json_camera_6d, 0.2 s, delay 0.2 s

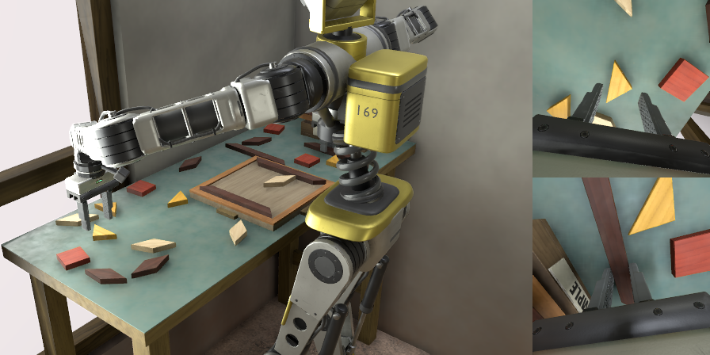R 188 -97 1903, -1 89 45, -67 33 -67, 25. L -394 97 1437, -1 90 44, -59 35 -73, 54. Base. Camera 782, 1 -89 -45
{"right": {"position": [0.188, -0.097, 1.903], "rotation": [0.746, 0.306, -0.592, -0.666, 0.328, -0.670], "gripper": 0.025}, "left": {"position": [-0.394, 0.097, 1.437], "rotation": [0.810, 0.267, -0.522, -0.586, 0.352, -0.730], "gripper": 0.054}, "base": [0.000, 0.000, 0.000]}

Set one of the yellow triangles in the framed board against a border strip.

{"right": {"position": [0.188, -0.109, 1.893], "rotation": [0.752, 0.303, -0.586, -0.660, 0.330, -0.675], "gripper": 0.000}, "left": {"position": [-0.394, 0.097, 1.437], "rotation": [0.810, 0.267, -0.522, -0.586, 0.352, -0.730], "gripper": 0.054}, "base": [0.000, 0.000, 0.000]}
